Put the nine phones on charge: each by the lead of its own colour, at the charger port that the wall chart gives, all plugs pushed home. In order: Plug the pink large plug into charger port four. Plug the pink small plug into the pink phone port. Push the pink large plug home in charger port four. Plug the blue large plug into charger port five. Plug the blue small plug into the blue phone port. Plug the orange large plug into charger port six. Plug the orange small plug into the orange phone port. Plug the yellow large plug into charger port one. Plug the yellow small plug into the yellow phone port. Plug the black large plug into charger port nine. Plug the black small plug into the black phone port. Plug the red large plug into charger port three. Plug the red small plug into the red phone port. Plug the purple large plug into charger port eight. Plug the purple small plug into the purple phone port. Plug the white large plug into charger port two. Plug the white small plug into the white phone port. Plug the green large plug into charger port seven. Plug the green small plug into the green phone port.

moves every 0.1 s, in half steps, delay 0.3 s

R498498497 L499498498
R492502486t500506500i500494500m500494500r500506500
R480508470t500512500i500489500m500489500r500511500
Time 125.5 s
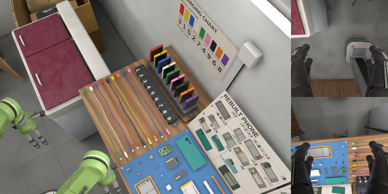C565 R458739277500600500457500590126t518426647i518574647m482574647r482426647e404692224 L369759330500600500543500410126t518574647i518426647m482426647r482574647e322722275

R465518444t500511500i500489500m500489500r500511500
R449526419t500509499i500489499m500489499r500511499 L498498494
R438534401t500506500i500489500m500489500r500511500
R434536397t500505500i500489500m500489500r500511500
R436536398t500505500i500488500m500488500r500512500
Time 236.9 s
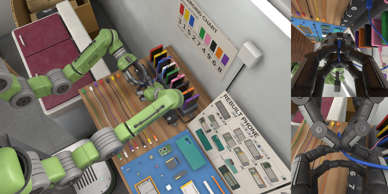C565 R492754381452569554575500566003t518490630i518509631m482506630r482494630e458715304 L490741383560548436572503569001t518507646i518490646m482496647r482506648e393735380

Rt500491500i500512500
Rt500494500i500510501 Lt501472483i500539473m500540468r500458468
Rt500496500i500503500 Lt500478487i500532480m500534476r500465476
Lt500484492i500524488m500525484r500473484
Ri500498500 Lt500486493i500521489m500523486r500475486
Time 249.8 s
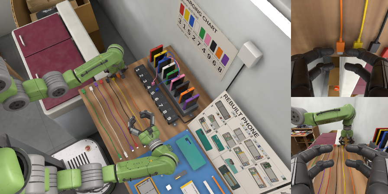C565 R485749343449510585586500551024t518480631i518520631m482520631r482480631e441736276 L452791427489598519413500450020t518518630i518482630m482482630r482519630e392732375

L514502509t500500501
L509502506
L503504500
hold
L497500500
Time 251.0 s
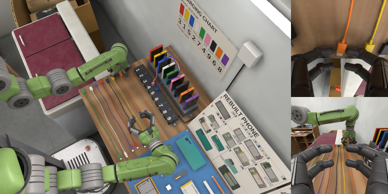C565 R485749344449510585586500551024t518480631i518520631m482520631r482480631e441736276 L456792429489598519413500450021t518518630i518482630m482482630r482519630e396731377

hold
Rt500498502i500502502m500502502r500498502 Lt500501501i500500501
Rt500488510i500513511m500513511r500487511
Rt500469517i500533517m500533517r500467517 Li500499501
Rt500455513i500542514m500542514r500458514
Rt500461506i500537506m500537506r500463506
Rt500475499i500526499m500526499r500475499
Ri500513498m500513498r500487498
hold
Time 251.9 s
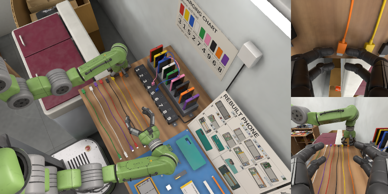C565 R485749344449510585586500551109t519436648i518561648m482561649r482439648e441736276 L456792429489598519413500450021t518519630i518482630m482482630r482519630e396731377

Li500499501
R498498504501500494500t500509500i500494500m500495500r500506500 Lt500495500i500505500m500505500r500496500
R497498512500498487500t500513500i500489500m500489500r500512500
R496496518498496477500t500512500i500488500m500489500r500512500 Lm500505500r500496500
R497496520496496465500t500508499i500489499m500489499r500511499 Lt500502500i500500501m500505500r500496500
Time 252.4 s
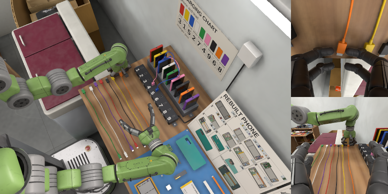C565 R485749344449511585586500551126t519426647i518573647m482573647r482426647e441736276 L456792429489598519413500450021t518519630i518482630m482482630r482519630e396731377

R497496522496496458500t500505500i500489500m500489500r500511500 Li500499500m500505500r500496500
R495496524497494452500t500504500i500489500m500489500r500511500 Lm500505500r500496500
R495494524497494450500t500505500i500488500m500488500r500512500 Lm500505500r500496500
R495494524496494448500t500507500i500488500m500489500r500512500 Lm500505500r500496500
R495494524496494448500t500508500i500488500m500489500r500512500 Lm500505500r500496501
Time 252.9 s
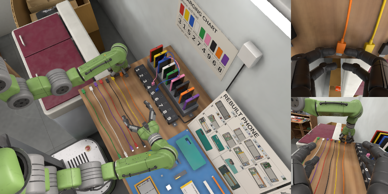C565 R484749349451527583580477555097t519442647i518555647m482556647r482445647e440736278 L456792429489598519413500450016t518517630i518485630m482489631r482512630e396731377

R496496521496494448500t500508500i500488500m500488500r500512500 Lm500503500r500495501
R493496518496494448500t500508500i500488500m500488500r500512500 L500496500t500499501m500501500r500498500
R493496518496494448500t500509500i500488500m500488500r500512500 L499488498t500496499i500504499m500505497r500496497
R492496516494494449500t500509500i500488500m500488500r500512500e488504504 L499476498t500494498i500507497m500508495r500494495e503500500
R492496513494494449500t500511500i500488500m500488500r500512500 L500464497t500494498i500508497
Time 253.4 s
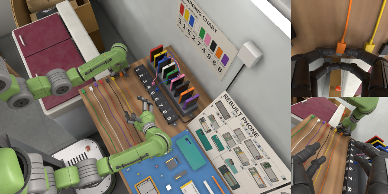C565 R484748355465551579558445560069t519453647i518538647m482539647r482462647e435738280 L456792429489598519413500450016t518517630i518485630m482494631r482508632e396731377

R491496512497494450500t500512500i500495500m500493500r500505500 L506458485494500495500r500493496
R491496512497494450500t500512500i500495500m500494500r500505500 L516458465483500490500m500508496
R491498512496494448500t500513500i500497500m500496500r500503500 L529464445472500486500t500495497i500508496m500509495r500492495
R492498509496494448500t500502499i500495499m500495499r500505499 L540470427463500481500t500494497i500509496r500491495
R492498506496494448500t500505498i500488497m500488497r500511497 L543474417456500475500t500493496i500510495m500511493r500490494
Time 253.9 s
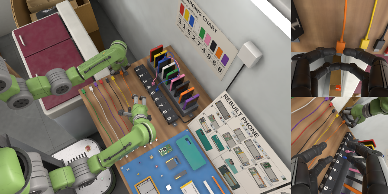C565 R483748359489565575523428566038t519469647i518523647m482524647r482477647e428742280 L457785427492598516413501450012t518514630i518486630m482496630r482507630e396728377

R490498507496492448500t500501500i500499500m500499500r500501500 L545474413454500475500i500511494r500488493
R492500509497494450500t500507499i500495498m500495498r500505498 L546474415454500475500t500493496
R496504511496494455500t500500501i500505501m500505501r500495501 L548474414455500474500t500492496i500512494m500512492
R498508514497496462500t500501501i500504501m500504501r500496501 L546476415456500475500
R499512516499496468500t500500501 L545476416456502475500
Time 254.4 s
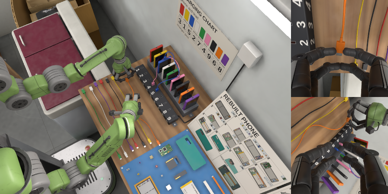C565 R482748362516567573483429569022t519478646i518516646m482516646r482484645e418748277 L469777406511598481413500451011t518514630i518486630m482496630r482507630e396723378

R501512514500498477500 L539480428462502479500
R504512512500498487500e495504496 L527486447471500485500e503514500
R504510509 L517490470482500489500
L506494485
hold
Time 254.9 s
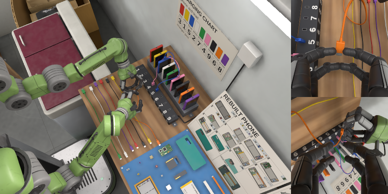C565 R483750366533561572461439569023t519480647i518520646m482520647r482480646e413751275 L481771384528581449413500451011t518513630i518486630m482496630r482507630e396723377

hold
hold
hold
hold
R499500498
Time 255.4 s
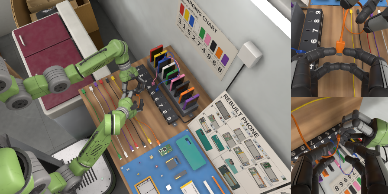C565 R484752367533561572461439569023t519480647i518520646m482520647r482480646e414751275 L482770381531577444413500451011t518513630i518486630m482496630r482507630e396724377

hold
R499500498
hold
hold
hold
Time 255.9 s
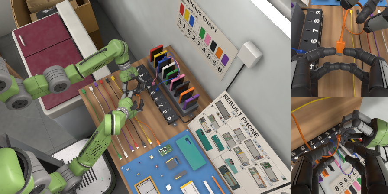C565 R484752367533561572461439569023t519480647i518520646m482520647r482480646e414751275 L482770382531577444413500451011t518513630i518486630m482496630r482507630e396724377

hold
hold
hold
hold
hold
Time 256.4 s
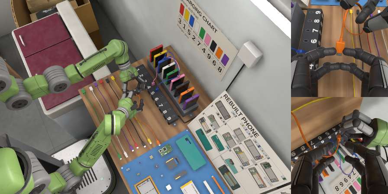C565 R484752367533561572461439569023t519480647i518520646m482520647r482480646e414751275 L482770382531577444413500451011t518513630i518486630m482496630r482507630e396724377

hold
hold
hold
hold
hold
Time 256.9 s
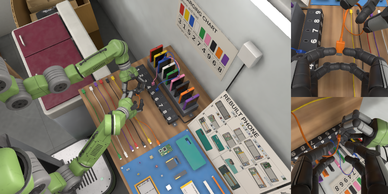C565 R484752367533561572461439569023t519480647i518520646m482520647r482480646e414751275 L482770382531577444413500451011t518513630i518486630m482496630r482507630e396724377

hold
hold
hold
hold
hold
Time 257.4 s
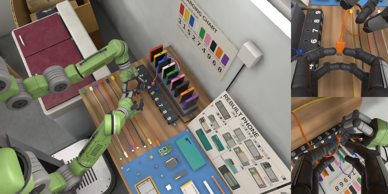C565 R484752367533561572461439569023t519480647i518520646m482520647r482480646e414751275 L482770382531577444413500451011t518513630i518486630m482496630r482507630e396724377

hold
hold
R498506504503510500500
R501516512507516502500
R506524521508516504500
